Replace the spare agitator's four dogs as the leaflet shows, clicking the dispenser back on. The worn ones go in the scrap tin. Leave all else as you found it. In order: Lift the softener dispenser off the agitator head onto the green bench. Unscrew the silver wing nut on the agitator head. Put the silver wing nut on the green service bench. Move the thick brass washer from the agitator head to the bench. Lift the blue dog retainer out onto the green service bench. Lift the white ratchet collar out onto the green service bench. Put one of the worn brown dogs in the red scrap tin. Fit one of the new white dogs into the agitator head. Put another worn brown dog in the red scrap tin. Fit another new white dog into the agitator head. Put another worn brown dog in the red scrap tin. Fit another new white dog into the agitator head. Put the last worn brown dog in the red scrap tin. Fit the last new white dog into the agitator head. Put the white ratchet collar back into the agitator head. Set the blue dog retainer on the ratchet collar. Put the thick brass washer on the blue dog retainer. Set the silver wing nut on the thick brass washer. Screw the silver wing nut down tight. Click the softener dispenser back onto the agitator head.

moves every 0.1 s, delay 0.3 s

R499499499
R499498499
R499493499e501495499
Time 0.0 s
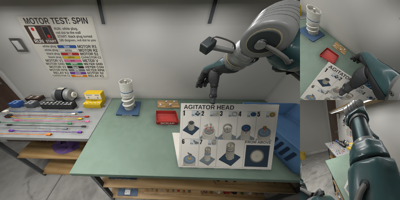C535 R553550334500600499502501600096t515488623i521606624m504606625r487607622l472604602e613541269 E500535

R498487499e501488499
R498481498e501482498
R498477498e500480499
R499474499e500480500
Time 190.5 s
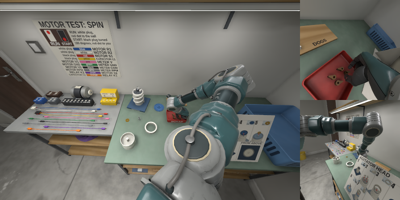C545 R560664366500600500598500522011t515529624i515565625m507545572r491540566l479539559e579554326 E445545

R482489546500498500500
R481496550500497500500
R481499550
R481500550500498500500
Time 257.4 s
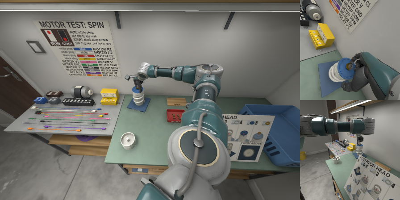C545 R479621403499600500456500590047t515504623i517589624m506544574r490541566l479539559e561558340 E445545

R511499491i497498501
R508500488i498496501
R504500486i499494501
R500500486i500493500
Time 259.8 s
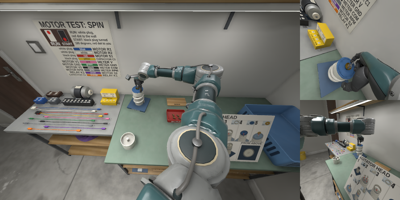C545 R479622404499600500456500590049t516505623i516592624m506544574r490541566l479539559e561558339 E445545

R500499500500497500500t500504494i500490489
R499499502500493500500t500510486i501486484
R498498503500491500500t500511484i501486487
R499498503500490500500t501511489i501488494
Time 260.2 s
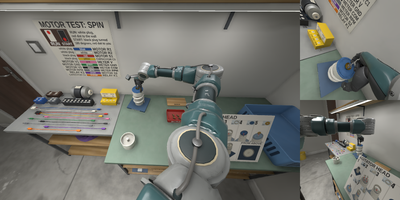C545 R479622404500600500454500589046t516506622i515589620m506544574r490541566l479539559e561558339 E445545

R497498504501490500500t501511495i501491499
R497499504501490500500t499500500i500498500
R497499503500490500500t500499499i500499500
R498499503500490500500t500501499i500498500
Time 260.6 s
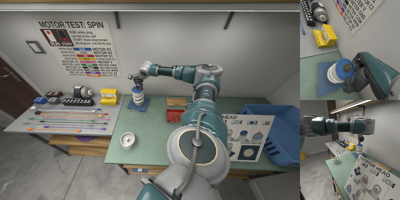C545 R478621406500600500443500582023t516520607i517572608m506544574r490541566l479539559e560558340 E445545

R497498504500490500500t501504499
R498498504500490500500
R498499503500490500500t500501500
R498499503500490500500t500503499i500496498m500500499r500500499l500500499
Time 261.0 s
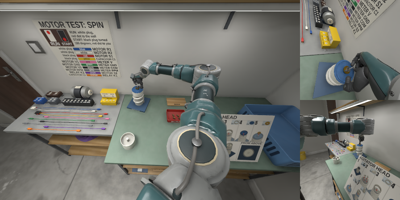C545 R477621408500600500433500574021t516521606i517570608m506544574r490541566l479539559e559558340 E445545

R498499501500493500500t500502500i500499500m500500501r500499500l500500501
Ri500498499m500500499r500500499l500499500
R501499498i500502501m500500501r500500501l500500501
hold
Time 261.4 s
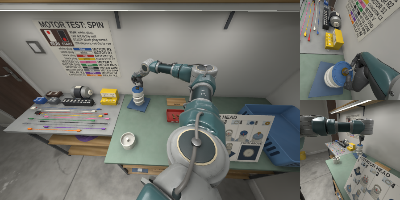C545 R476621410500600500422500563016t516525606i517567607m506544574r490540566l479539559e556559341 E445545

hold
hold
Rr500500499
hold
hold
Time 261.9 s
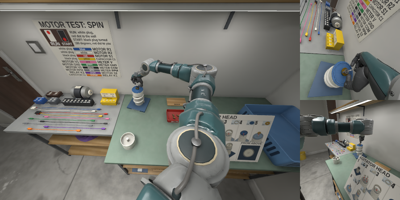C545 R476621410500600499422500563016t517525606i517569608m506544574r490540566l479539560e556559341 E445545

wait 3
R499503497501505500500
R499508497501509500500
R500512497501507500500
R500513498
R500508498
hold
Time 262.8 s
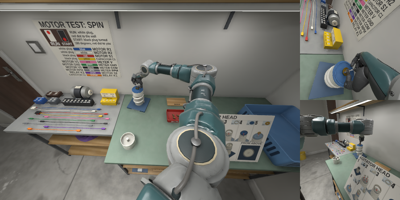C545 R476624410500600500428500569016t517525606i517569608m506544574r490540566l479539560e556559341 E445545

hold
Rt501505500i500495500
hold
Ri501495500
Ri501495500
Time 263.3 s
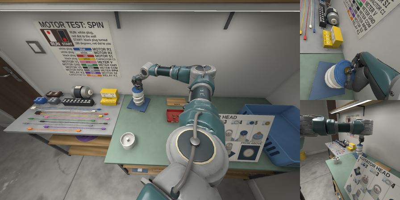C545 R476626410500600501428499569016t517525606i517569608m506544574r490540566l479539560e556560342 E445545

Rt500501500i500495500
Rt500502500i500495500
Rt500503500i500495500
Rt500499499i500499499
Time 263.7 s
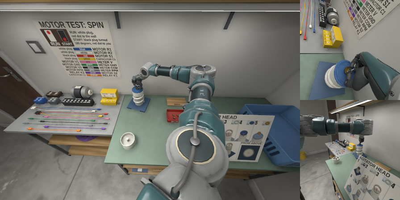C545 R476626410500600501428499569008t518530606i518562608m506544574r490540566l479539560e556560342 E445545

Rt501503498i501496497m500500499r500500499l500500499
Rt501508496i502492495m500500497r500500497l500500497
Rt501511495i502489494m500500497l501500497
Rm500500497r500500497
Rt501511495i502488494m500500497r500500497l501501498
Rm500500497l500500498
Rm500500497r500500497l500500498
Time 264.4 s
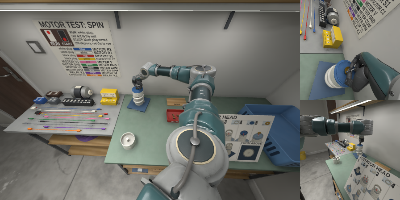C545 R476626410500600501428500569004t518532606i518559608m506544572r490540563l479539557e556560342 E445545

Rt501510495m500500497r500500497l500500498
hold
R500500498500505500500m500500497r500501497l500501498
R500500498500515500500
